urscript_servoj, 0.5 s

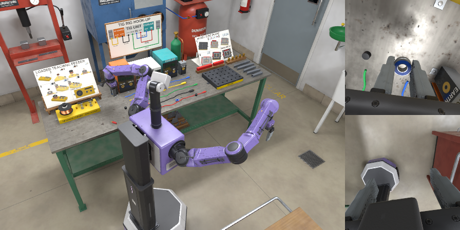R joints 143 53 52 75 69 132 147, 517 -402 1123, 0 0 -100, 0 -100 0, 94. L joints 131 26 -96 97 81 -88 -95, 117 694 966, 1 0 -100, 2 100 0, 29. Torso joints 675. Base. Camera -567 -914 2197, 47 59 -65, 78 -62 0
servoj([2.5008, 0.9206, 0.9039, 1.3155, 1.1979, 2.3007, 2.5721]) # right
rq_move(0) # right
servoj([2.2797, 0.4575, -1.6670, 1.6953, 1.4153, -1.5381, -1.6657]) # left
rq_move(177) # left
set_torso([0.675])
set_base([0.000, 0.000, 0.0000])

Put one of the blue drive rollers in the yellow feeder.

servoj([2.5005, 0.9209, 0.9038, 1.3156, 1.1976, 2.2999, 2.5724]) # right
servoj([2.5089, 0.8427, -1.9855, 1.3554, 1.4280, -1.6533, -1.7897]) # left
rq_move(255) # left
set_base([0.000, 0.000, -0.0001])
